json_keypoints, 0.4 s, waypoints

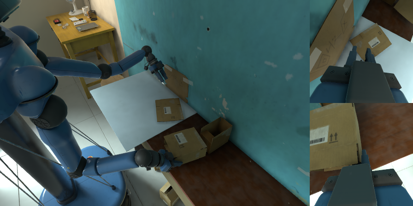R 486 -407 65, 74 -19 -64, -25 -97 0, 6. L 749 104 182, 19 -62 -76, -96 -29 0, 29. Camera 170 -789 925, 36 65 -67, 84 -53 -7
{"right": {"points": [396.8, -384.6, 141.5, 489.2, -394.7, 64.5, 482.8, -420.1, 64.6]}, "left": {"points": [727.0, 178.1, 273.6, 725.9, 96.8, 182.0, 772.8, 111.0, 181.9]}}

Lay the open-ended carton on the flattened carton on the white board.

{"right": {"points": [427.5, -242.7, 150.3, 519.1, -259.8, 73.5, 510.7, -284.4, 73.4]}, "left": {"points": [727.0, 178.1, 273.5, 725.9, 96.8, 181.9, 772.8, 111.0, 181.9]}}
